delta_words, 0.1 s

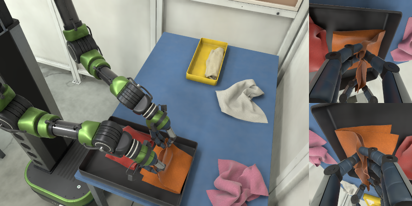R 10 804 395, 40 91 7, -84 34 42, 0, tips 0 -4 145, 12 5 146, -12 6 147. L 43 805 497, 28 93 -23, 87 -35 -35, 0, tips 0 8 145, 12 -4 148, -12 -5 147. Base. Camera 892, 0 75 66, 100 0 0

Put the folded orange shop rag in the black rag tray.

R left 14 down 18 away 7 tipnear 2 ccw 1 tipright 3t500523486i500484492m500482491 L left 14 down 18 away 7 tipnear 1 tipright 3t500476486i500520489m500520489 B500500500
